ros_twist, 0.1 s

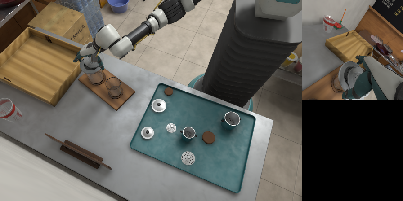R 377 -776 141, 5 -2 -100, -7 -100 1, 96, tips 15 -2 125, 24 130 110, 4 115 125, -10 40 66, -22 39 60. Base. Camera 902 -380 943, -44 -10 -89, -21 98 0

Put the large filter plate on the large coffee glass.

twist: {linear: {x: 0.004, y: -0.004, z: -0.011}, angular: {x: 0.00, y: 0.00, z: 0.00}}
gripper: {position: 0.095}
thumb: {thumb_x: 0.000, thumb_y: 0.000, thumb_z: 0.000}
index: {index_x: 0.000, index_y: 0.000, index_z: 0.000}
middle: {middle_x: 0.000, middle_y: 0.000, middle_z: 0.000}
ring: {ring_x: 0.000, ring_y: 0.000, ring_z: 0.000}
little: {little_x: 0.000, little_y: 0.000, little_z: 0.000}
cmd_vel: {linear: {x: 0.000, y: 0.000}, angular: {z: 0.00}}
